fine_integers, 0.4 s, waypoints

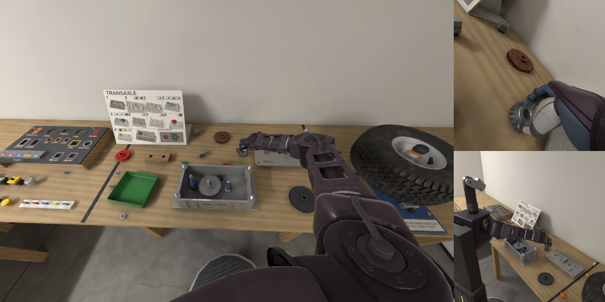R 599 -298 24, 0 0 -100, 99 -11 0, 27, tips 12 19 104, 20 58 105, 5 60 105, -8 34 49, -18 34 45. Base. Head -20 50. Camera 124 -29 671, 60 -22 -77, -34 -94 0
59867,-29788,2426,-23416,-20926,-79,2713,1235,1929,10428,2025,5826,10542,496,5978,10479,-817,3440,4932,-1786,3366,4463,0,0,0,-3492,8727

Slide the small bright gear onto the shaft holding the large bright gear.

59655,-29443,5452,-23418,-20923,-81,1172,1435,3977,9877,1914,4746,10283,489,5047,10181,-817,3475,4787,-1787,3458,4387,-20,-42,0,-3482,8729
